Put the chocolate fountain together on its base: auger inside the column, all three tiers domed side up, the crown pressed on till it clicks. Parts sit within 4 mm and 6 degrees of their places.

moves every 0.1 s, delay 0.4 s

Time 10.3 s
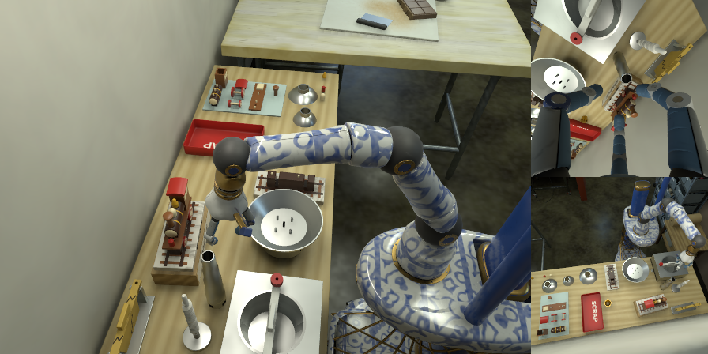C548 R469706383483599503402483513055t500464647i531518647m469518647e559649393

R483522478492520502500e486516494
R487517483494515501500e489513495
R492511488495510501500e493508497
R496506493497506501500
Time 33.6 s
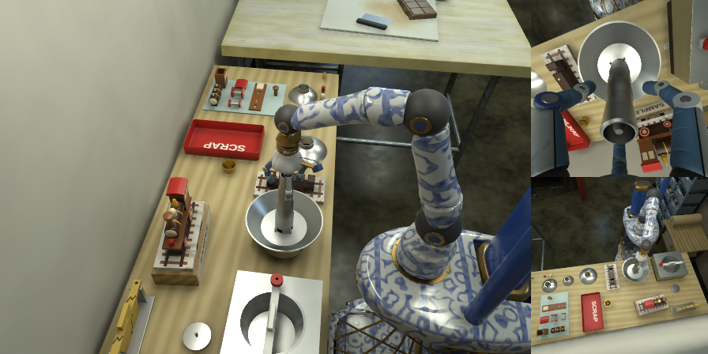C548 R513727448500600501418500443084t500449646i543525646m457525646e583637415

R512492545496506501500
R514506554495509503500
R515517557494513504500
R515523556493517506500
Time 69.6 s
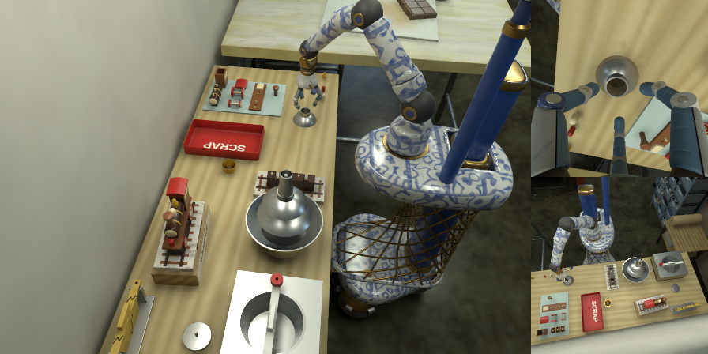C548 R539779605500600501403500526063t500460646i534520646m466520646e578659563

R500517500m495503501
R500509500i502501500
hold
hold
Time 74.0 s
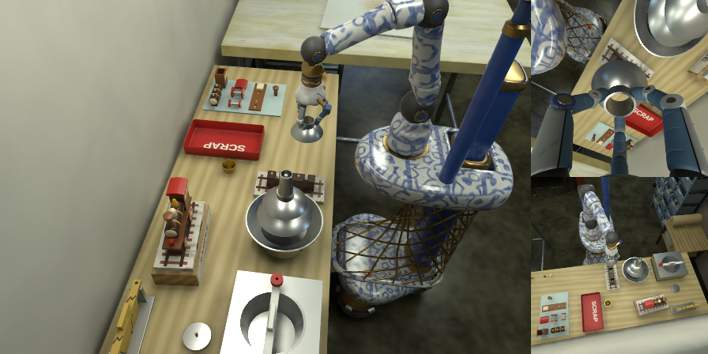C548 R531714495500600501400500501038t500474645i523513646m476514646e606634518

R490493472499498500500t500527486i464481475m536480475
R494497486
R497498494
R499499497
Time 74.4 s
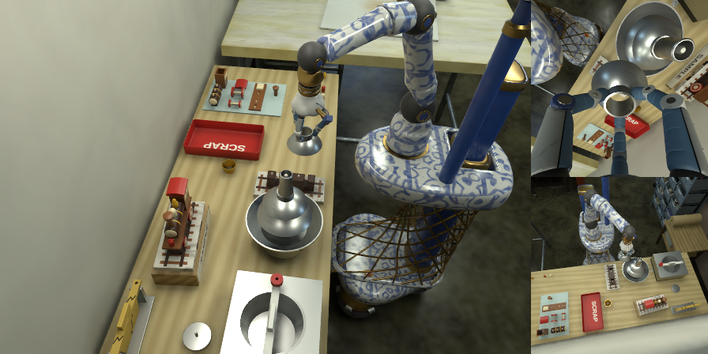C548 R526705470500600501400500495038t500474645i523513646m477514646e594638512

hold
hold
hold
hold
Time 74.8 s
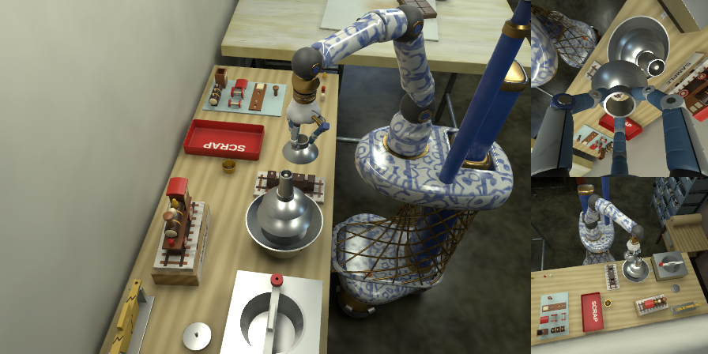C548 R524704464500600501400500494038t500474645i523514646m476514646e591639510

hold
R495501493
R489502485500500501500
R482503473
R478505465501499501500
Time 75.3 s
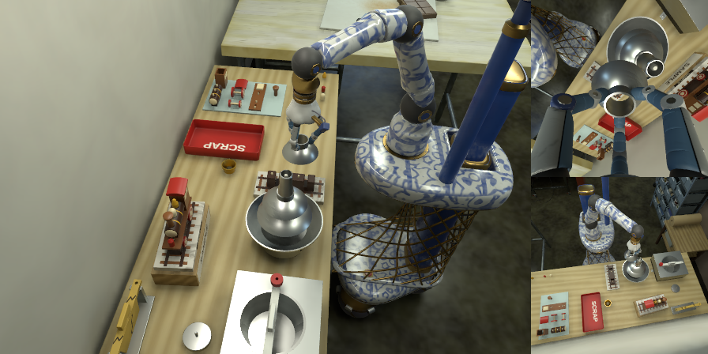C548 R524704464500600500400500494038t500474645i523514646m476514646e591639510

R481509470
R488513480500500501500
R495512491
R499512497
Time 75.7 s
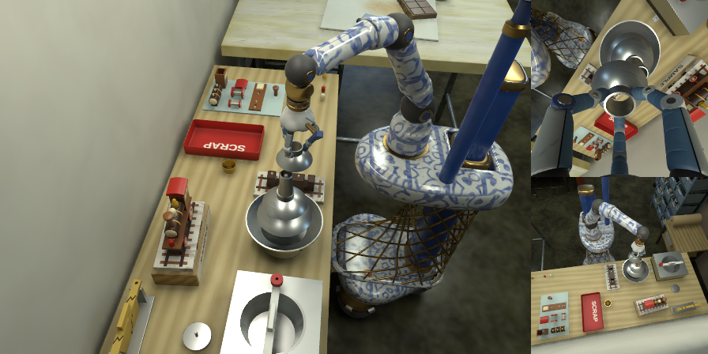C548 R517705453499600501400499494038t500474645i523514646m476514646e582645503

R500512500
R500514501
R500520501
R500525501
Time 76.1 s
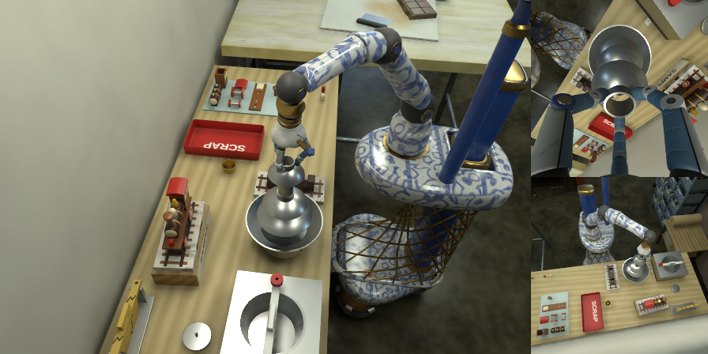C548 R514711448499600501400499494038t500474645i523514646m476514646e577649500

R500524501
R500521501
R500516500
R500510500
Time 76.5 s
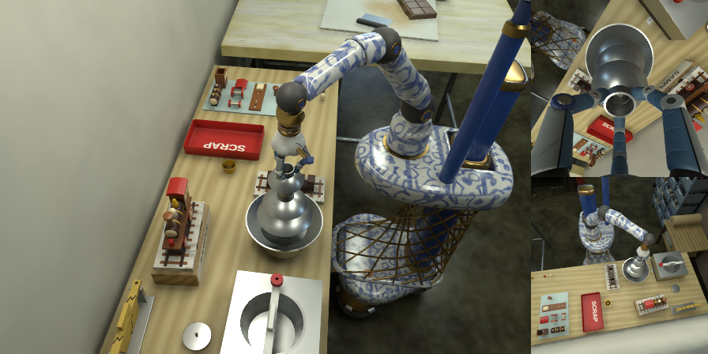C548 R514719448499600501400499494038t500474645i523514646m476514646e577649500

R500505500
R500502501
hold
hold
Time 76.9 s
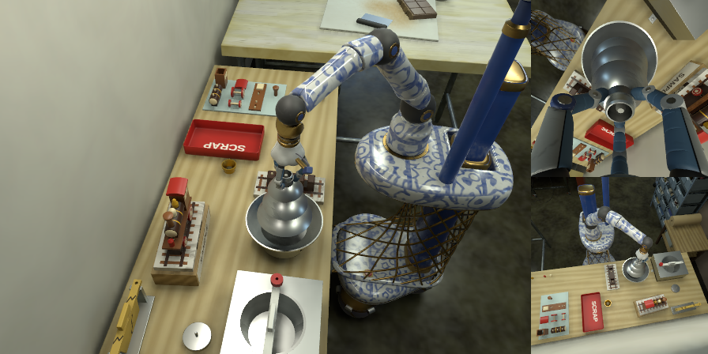C548 R514727448499600501400499493038t500474645i523514646m476514646e576650500

hold
Ri463481475m537481474
hold
hold
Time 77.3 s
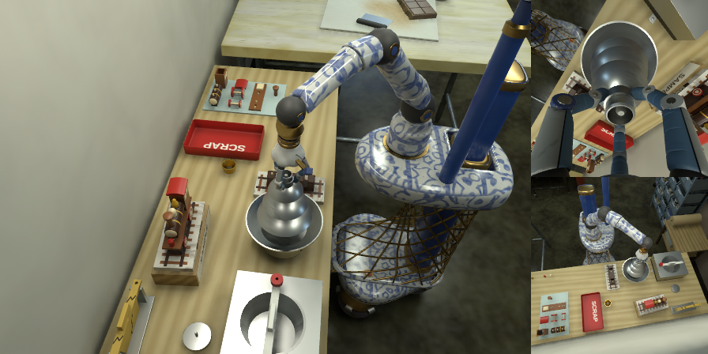C548 R514727448498600501400498493038t500474645i523514645m476514646e576650500

Rt500522490i469484482m531484481
Rt500509497i487493495m513493495
Rt500499500i500500501m500500501
Rt500499500i501500500m499500500
Rt500499500i501501500m499501500
Rt500498499i501501499m499501499
Rt500495500i504503500m495503500
Rt500493501i505503500
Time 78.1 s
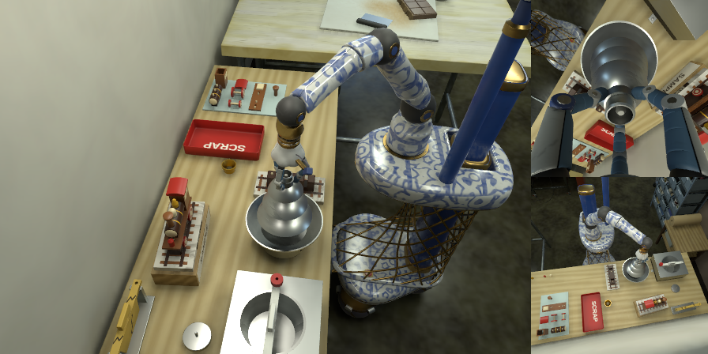C548 R514727448498600501400498494042t500472645i525515647m475515647e576650500

Rt500495501
Rt500497501m497501500
hold
hold
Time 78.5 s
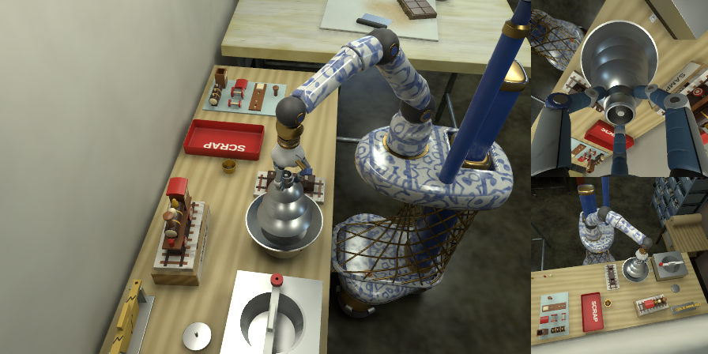C548 R514727448498600501400498494050t500467645i529517646m471517646e576650500

R500492500t500494500i505502500m495503500
R500482500t500489500i510505500m491505500
R499470502t500489500i510505500m491505500
R496464506
R489471516i503502500
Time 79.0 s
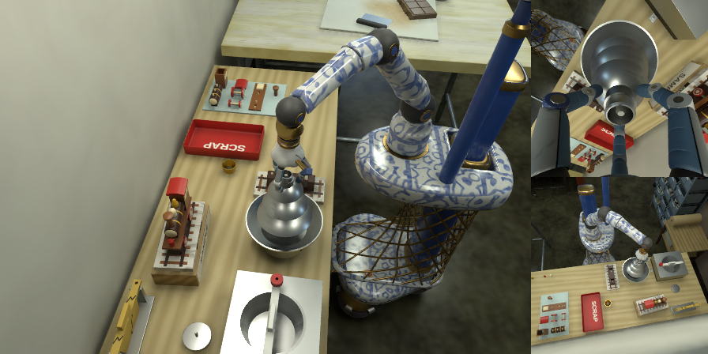C548 R514727448498600501400499494056t500464646i531518646m469518646e576650500

R482484527
R475504537501501501500
R471521543502502501500
R471530545503502501500
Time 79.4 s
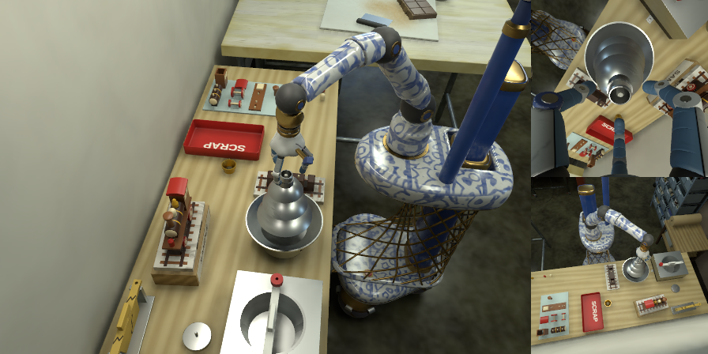C548 R512714450498600501400498493078t500453646i541523646m460523646e577649501

R471534544503501502500
R472536544503502503500
R472537543503502502500
R473537542503502502500
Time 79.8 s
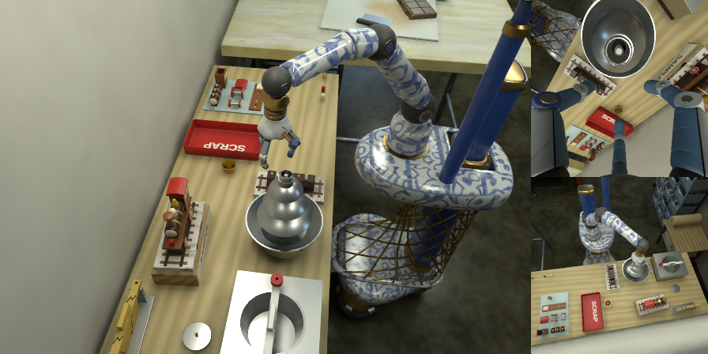C548 R501718466498600503400498495079t500452646i541524646m459523646e572651507

R472537542504502502500
R473536543504502502500
R473536542503502502500
R473538542503502503500
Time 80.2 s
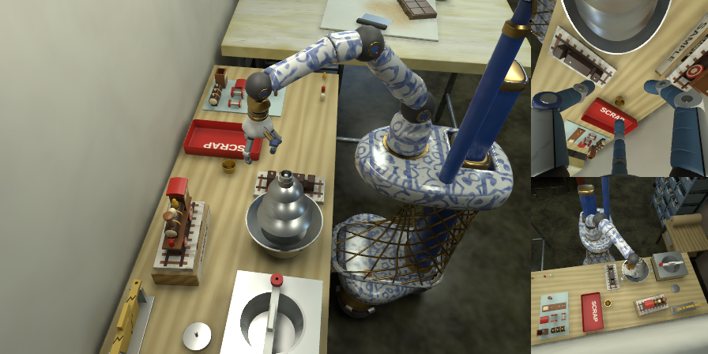C548 R489734485495600507400496497079t500452646i541524646m459523646e565656512

R473538542503502503500
R474539540503501502500
R475541538504501502500
R478542532504502503500
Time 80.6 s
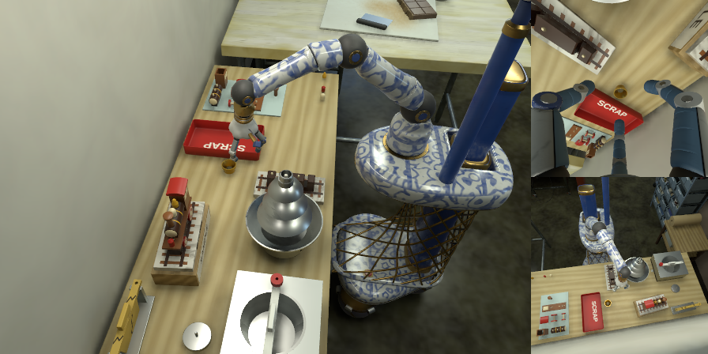C548 R477750504494599512400494500079t500452646i541524646m459523646e556666516

R483541526503502502500
R489531517502501502500
R494518508
R497508503
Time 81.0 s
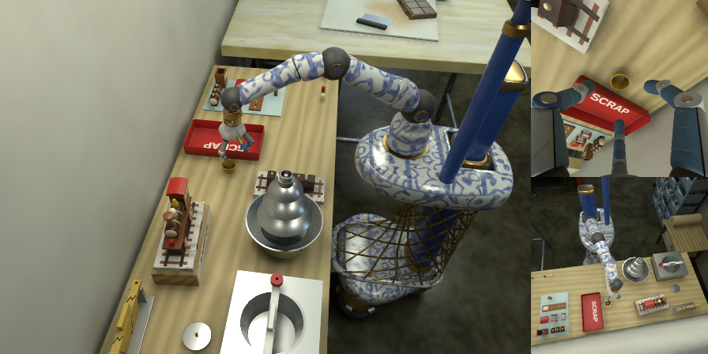C548 R465768521492598517400491502079t500452646i541524646m459523646e546681521

R499504501
R499502500
R500500500
hold
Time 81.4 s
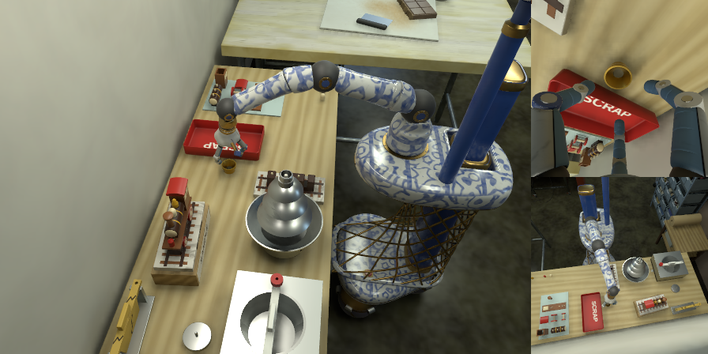C548 R461779528490598520401490503079t500452646i541524646m459523646e543689522

hold
R502508501t500503500i496498500m503498500
R504517501t500511499i486492498m514492498
R504526501t500504500i495497500m505497500
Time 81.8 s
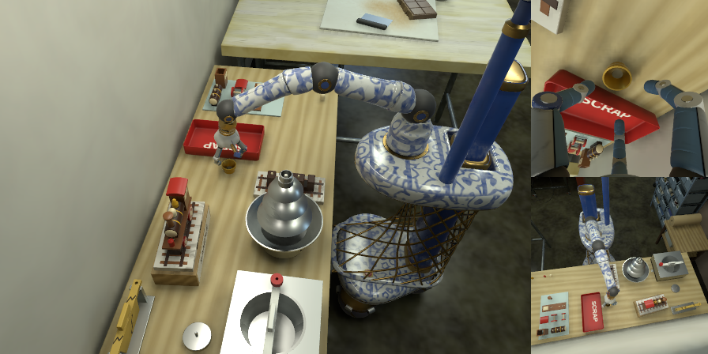C548 R461780528490598520401489503079t500452646i541524646m459523646e543690522

R502531501t500499501i502501501m498501501
R500528500t500495501m493504501
R499520500t500497500
R500509500i502501500
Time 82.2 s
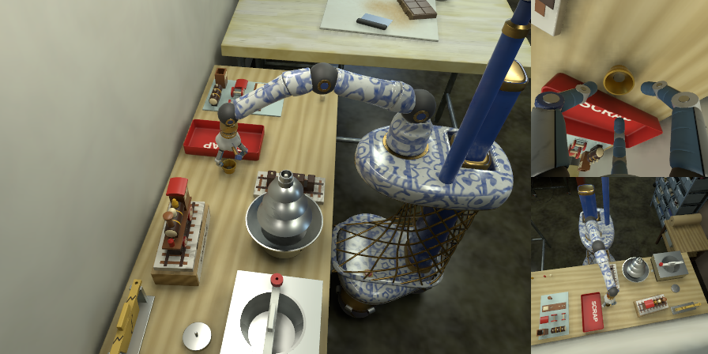C548 R462787528490598520401489503061t500459646i533519646m467519645e542692522

hold
hold
hold
Rt500505500i495498500m504498500
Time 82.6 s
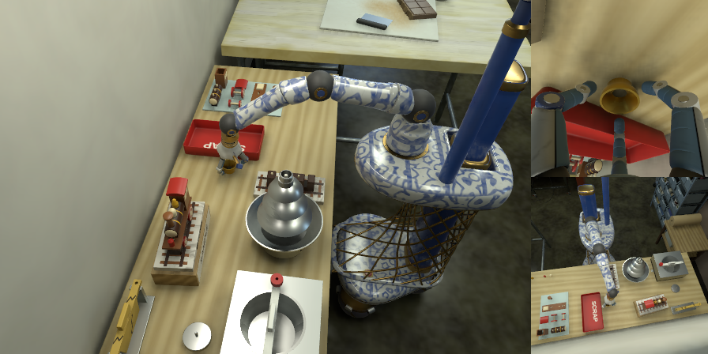C548 R462796528490598520401489503074t500455647i539522647m461522646e541698522

hold
Rt500505500i495497500m504498500
Rt500505500i495497500m504498500
Rt500505500i495497500m504498500
Rt500505500i495497500m504498500
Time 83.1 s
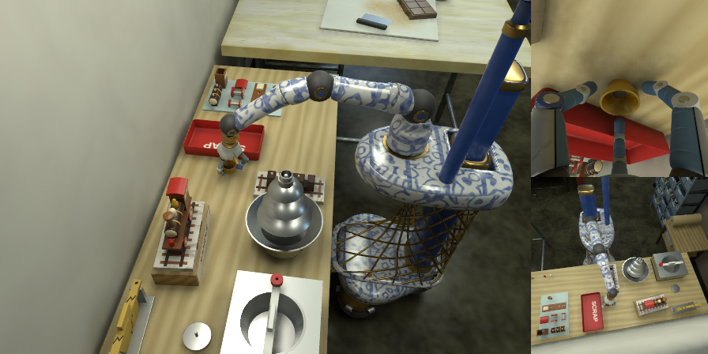C548 R462796528490598520401489503068t500458647i536521647m463521646e541697522

Rt500505500i495497500m504497500
Rt500505500i495497500m504497500
Rt500499500i500499499m504497500
Rt500516495i479488491m520489493
